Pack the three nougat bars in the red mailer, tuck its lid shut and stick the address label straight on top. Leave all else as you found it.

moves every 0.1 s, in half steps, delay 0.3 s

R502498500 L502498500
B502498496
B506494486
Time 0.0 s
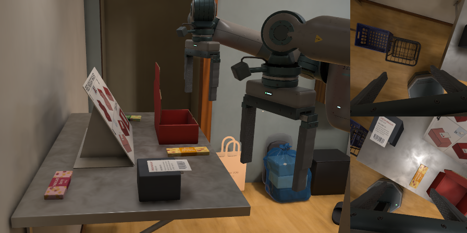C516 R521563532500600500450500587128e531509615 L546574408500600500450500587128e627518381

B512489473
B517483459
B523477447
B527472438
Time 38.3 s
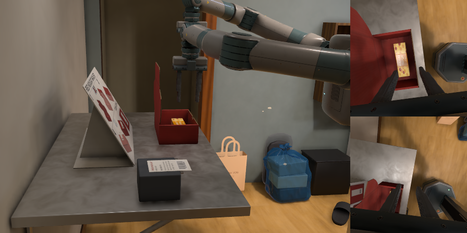C516 R516550648501600500599499514044e588501689 L515580591498600507599501513063e547522507

R393532442 L453430403518500501500
R399540446 L441444403518500501500
R414544455 L427462406518500501500e514506433
R434544466 L419480407518498501500
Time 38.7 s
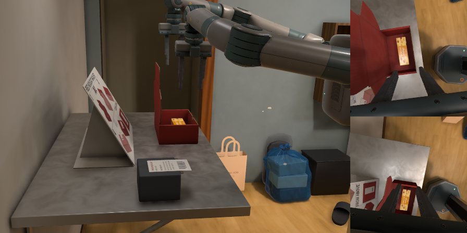C516 R497552638501600500599499514044e574502670 L515564576497598518599501513063e549518488

R461532480 L415508415518498501500
L416532423518500503500
L433552444516500503500
L454556463512500503500
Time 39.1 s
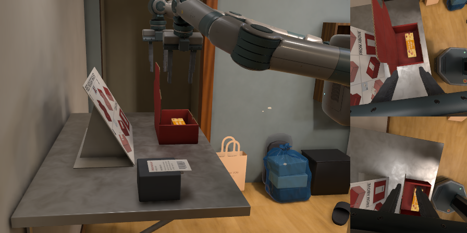C516 R482559630501600500599499514044e563508648 L503557560497596528599500513063e551518475

L477544481508498502500
L492524494
hold
hold
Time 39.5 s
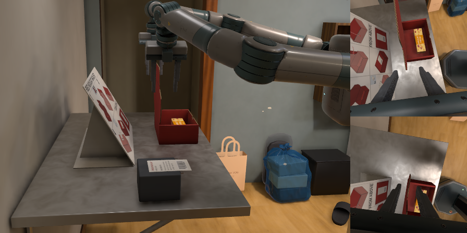C516 R479562629501600500599499514044e562509644 L491564550496593537599499513063e552526468

hold
hold
hold
hold
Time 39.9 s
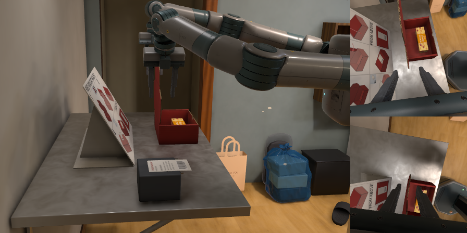C516 R479561629500600500599500514044e562509644 L489567549495592539599500513063e553528466

R508500500
L504498502
hold
hold
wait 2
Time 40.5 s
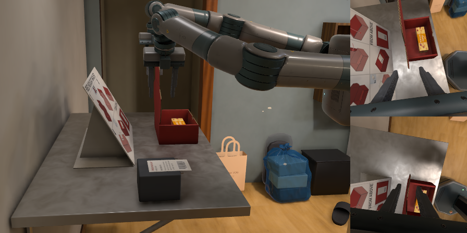C516 R479562629500600500599500514044e562509645 L489567549495592539599500514063e553528466

R504518500500498500496 L500514508500502500496
R504538500 L499532514
R504554500500500500496 L497548520500502500496
R504556500 L497550522500500500496e495524514
R506552500500500500496 L499548522500500500496
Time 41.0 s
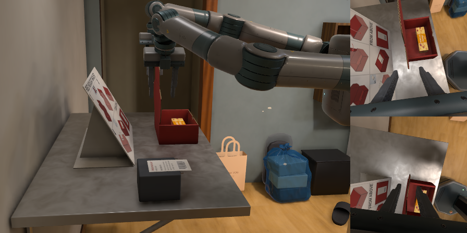C516 R479562629500600500599500514044e562510645 L489567549495592539599500514063e552529467

R506544500 L501542520500500500496
R506530500500500500496 L503528514500500500496
R504516500 L504514508500500500496
R504504500500500500496 L502502502500500502496
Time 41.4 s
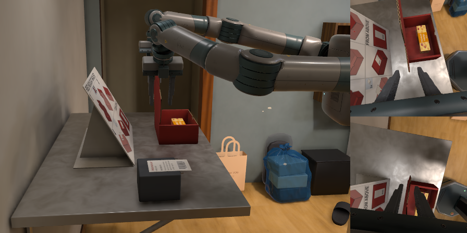C516 R479571629500600500599499514033e562514649 L488576552496592539599499513053e552533469

L502498500500500502496
L502498498500500500496
L502498500500500500496
L502498500500500500496
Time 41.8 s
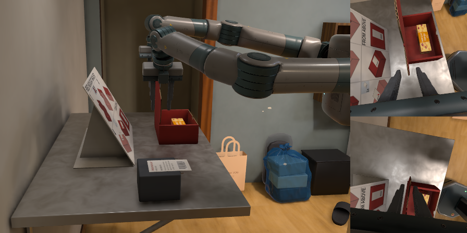C516 R479575629501600500599499514025e562516650 L488580554496592539599499513045e551534470

L502498500500500500496
R502498500 L502498500500500500496
L502498500500500500496
L504498500500500500496
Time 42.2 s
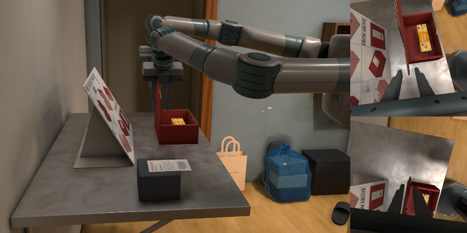C516 R479575629501600501599499515025e562516650 L488580554496592539599499513037e551535470

R504498500 L504498500500500500496
L504498500500500500496
hold
hold
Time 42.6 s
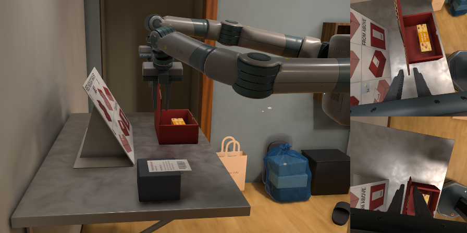C516 R479575629501600501599499515025e561516650 L488580554496592539599499513029e551535470

R504498500500500500496 L502498500500500500496
hold
R504498500500500500496 L502498500500500500496
hold
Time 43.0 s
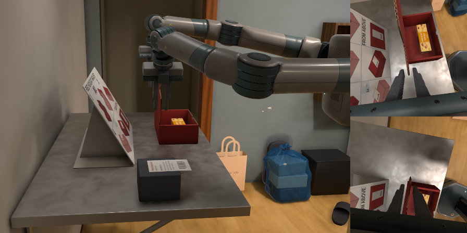C516 R479575629501600501599499515025e561516650 L488580554496592539599499513025e551535470

R504498500500500500496 L502496500500500502496
hold
R504498500500500502497 L502496500500500500497
hold
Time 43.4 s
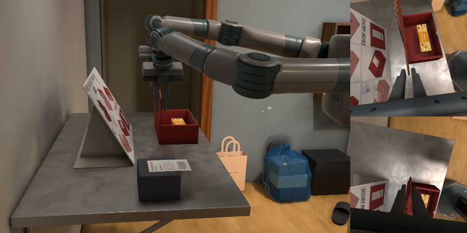C516 R479575629501600501599499515017e561516650 L488580554496592539599499513017e551535470

R504498500500500500497 L502498500500500500497
hold
R504498500500502500497 L504498500500500500497
hold
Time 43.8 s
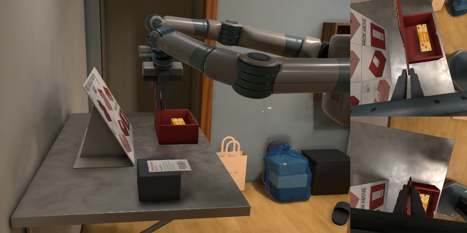C516 R479575629500600501599500515010e562516650 L488579554496592539599499513010e551535470

R508498500500506500500 L506498500500494500500
R512498501500518500500 L512498501500482502500
R516498501500530500500 L518498503500470502500
R518498501500538502506 L522498503500464502506
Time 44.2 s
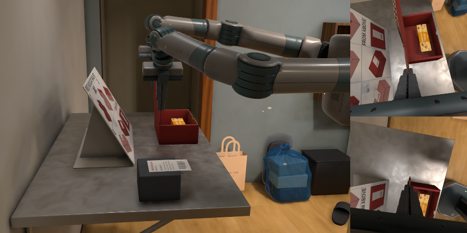C516 R479575629501600500599499514002e562516650 L488579554496592539599499513002e551535470

R518498499500542500500 L522498505500460500500
R518498499500544500500 L522498507500458500500
R518498499500546500500 L524498509500454500500e505488490
R518498497500548500500e504496506 L523498511500452500500
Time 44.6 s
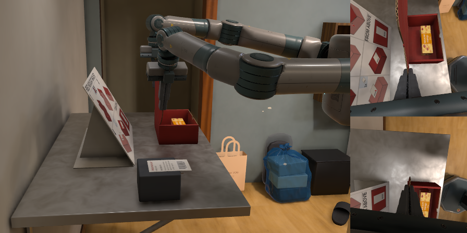C516 R480575629500600500600500500002e563516653 L490579555490592538597500526002e552534466

R518498495500550500500e502492502 L523498513500450500500
R518498495500552498500 L523498515500450498500
R518498493500554498500 L521498517500450498500
R518498493500554498500 L521498519500448500500
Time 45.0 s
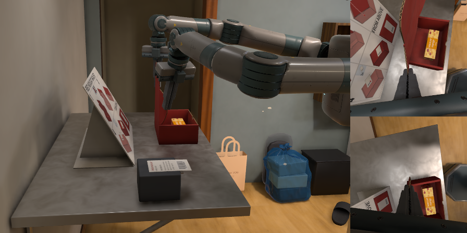C516 R483575629499600500597501475002e564515657 L494579556480592534587501550002e554533463

R519498491500554500500 L521498521500446500500
R519498489500554502500 L521500521500446502500
R521498489498556504500 L521500523500446504500
R521500487498556506500 L521502525500446506500
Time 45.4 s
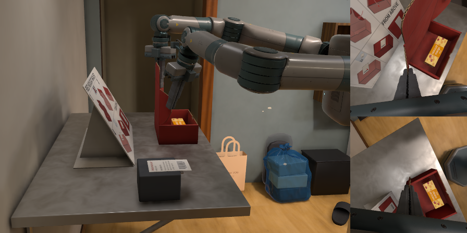C516 R485575628500600500585500447002e565513659 L497579559471592527569500573002e553530465

R521500487498556508500 L518502527502446508500
R521502487495556510500 L518504527501446510500
R523502487493554512500 L516506527501448514500
R523504487493552514500 L517508525503450516500
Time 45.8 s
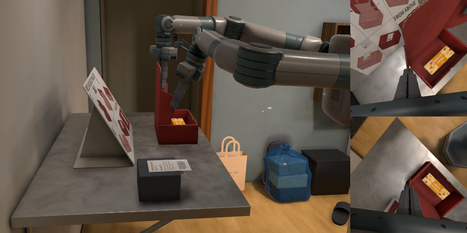C516 R488576626498600500564502423002e567512663 L500580562462591516542501591002e551528471

R525506487491548518500 L517510525503452520500
R525508487489546521500 L517512523505456524500e488506565
R527510489489540523500 L517514521505462526500e490506562
R527512491488536527500 L519516519502468530500e493510558
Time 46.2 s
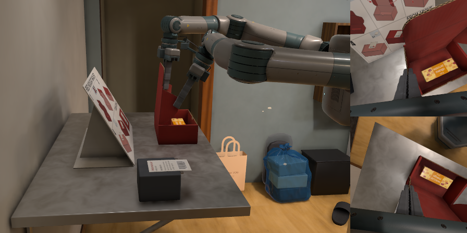C516 R491576624490600499537503407002e571510669 L503581567452588504513502599002e549527481

R526514493488528529500e535504554 L519520515502474532500
R526516495488522531500e539504556 L517522511502480534500
R526518497490514531500 L518522507500488534500
R526520499492506532500 L518524503498494534500
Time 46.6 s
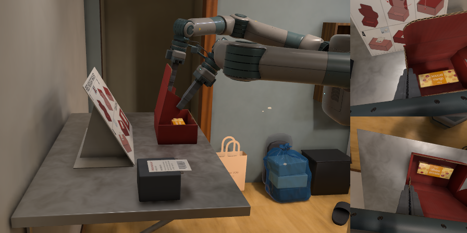C516 R495578622476597498513501401002e577509679 L505583571440580493489500599002e547528490

R526522501494500532500 L516526499496500534500
R524522501496496532500 L514524499494502532500
R522520501498496530500 L512522497494504532500
R520520501498496528500 L512522497492502530500
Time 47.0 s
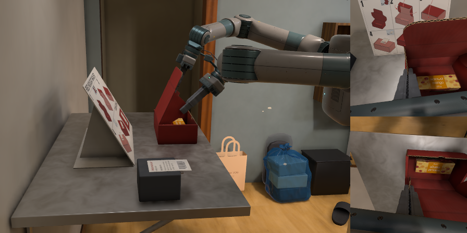C516 R498581622457590495504497400002e584510689 L508587572426566488481496598002e546532497

R516516499499496522500 L510518497495502524500
R510510499
hold
R502500496500500500500
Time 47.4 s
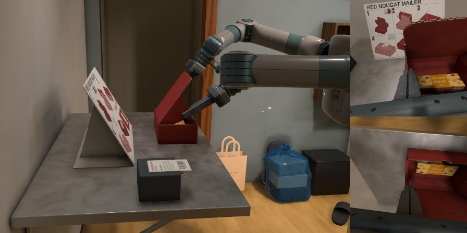C516 R502585623440580493507496400002e589515696 L509592572415551488483496599002e546537501

hold
hold
hold
hold
hold
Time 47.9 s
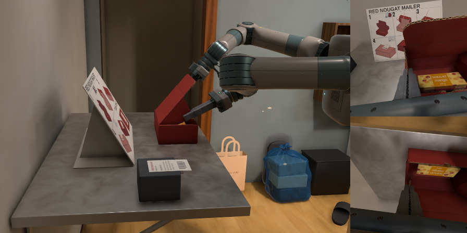C516 R503586623436576492508497400002e590518698 L510593572412546487484497599002e546538503

L500498496
L500498494
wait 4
R502498498500500500540
R502498498500500500540
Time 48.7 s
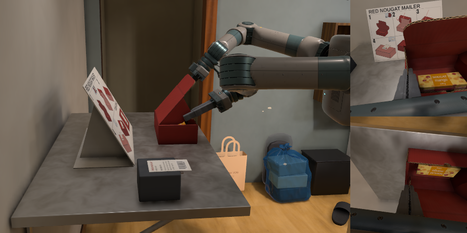C516 R503586623436577492508497400002e590518698 L510593572412546488484497599002e546538502

R502498498500500500540
R502496498500500500522
hold
hold
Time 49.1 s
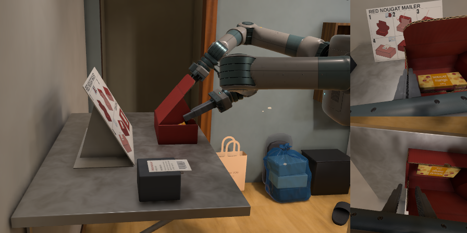C516 R503587623436577492508497400047e590518698 L510593572412546488484497599002e546538502

R510488499
R522474501e512482507
R540452502
R560430505
R574412508
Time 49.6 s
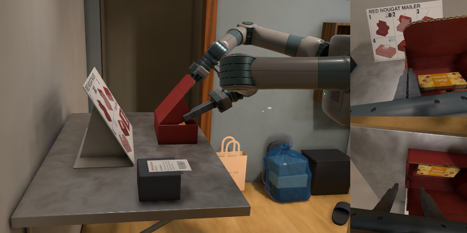C516 R503586623436577492508497400060e590518698 L510593572412546488484497599002e546538502

R582400507e553448527
R574398500510488493500
R557400487525470485500
R532408470539450476500
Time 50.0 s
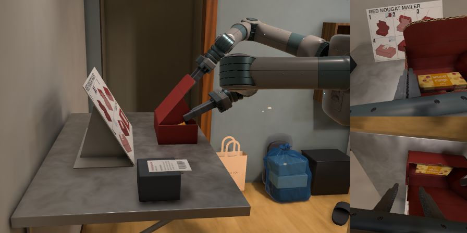C516 R511576624436576492508497400060e596512702 L510593572412546488484497599002e546538502

R509418450548434471500
R490434435550426469500
R476450425548422469500
R468468420542418468500
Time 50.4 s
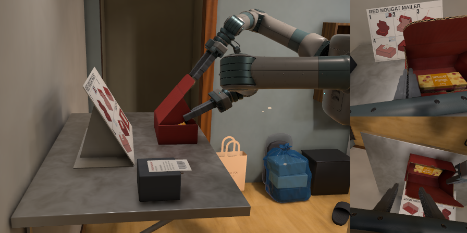C516 R521560623442581493521506402060e601501702 L510593572412546487484497599002e546538502

R463482418538416466500e415480381
R457496415532414466500
R455508413528414468500
R455520415524412467500
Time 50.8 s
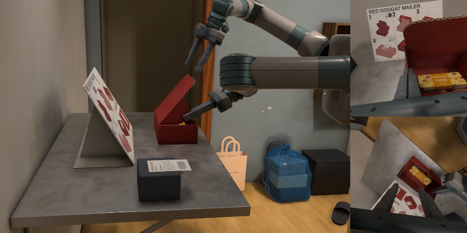C516 R518552614458591495557522421060e591491686 L510593572412546487484497599002e546538503

R458530422518414467500
R466534436514422471500
R477536451507438476500
R488526469505456484500
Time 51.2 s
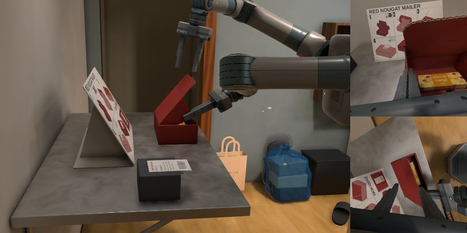C516 R510552598482598497594516469060e576491665 L510593572412546487484497599002e546538503

R495516484
hold
hold
R502498500
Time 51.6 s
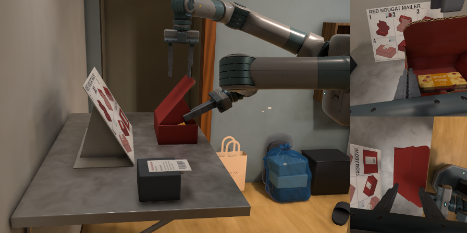C516 R505558589499600500600501508060e567498649 L510593572412546487484497599002e546538503

hold
hold
hold
hold
R500498498
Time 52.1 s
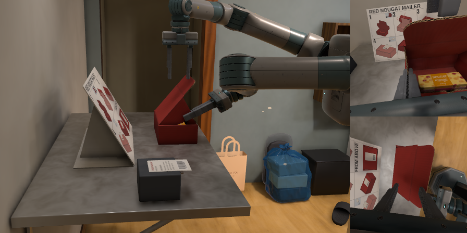C516 R504559588500600500599500512060e566499647 L510593572412546487484497599002e546538503

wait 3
R514510501500498500500
R526522501
R534534502
R534538502
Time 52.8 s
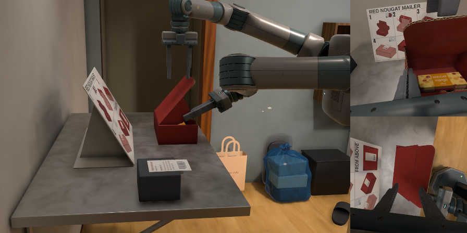C516 R504559588500600500599500512060e566499647 L510593572412546487484497599002e546538503

R530544502
R524548501
R516552501500500508500e503516524
R506550500497500516500
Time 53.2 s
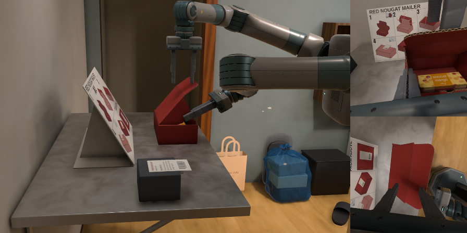C516 R509564589500600500599500512060e566501651 L510593572412545487484497599002e546538503

R498546500496500528500
R490540497496500534500
R482538497496500528500
R476534497497498514500
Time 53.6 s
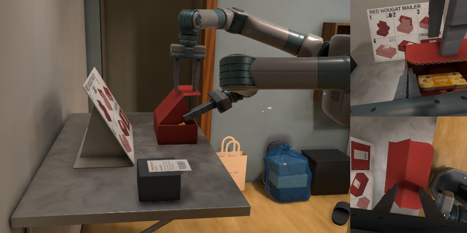C516 R511571589495600500599505512061e567503655 L510593571412545487484497599002e546539503

R480524497
R488512497
R506492498
R518478501500502500500
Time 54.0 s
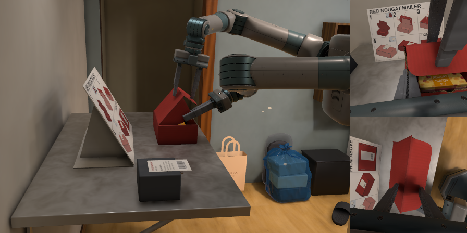C516 R509577589482598498598518513061e568504661 L510593572412545487484497599002e546539503

R522468505503502488500
R520470509503500476500
R511478525506500466500
R502488538504500466500
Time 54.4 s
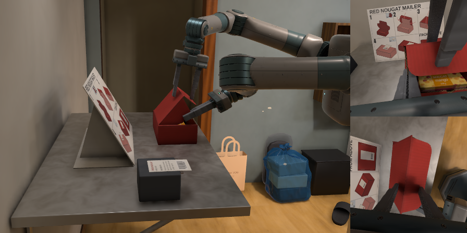C516 R509576589483599498598517512060e568505660 L510593571412545487484497599002e546538503

R499494550504500468500
R497494550504500472500
R500496536503500480500
hold
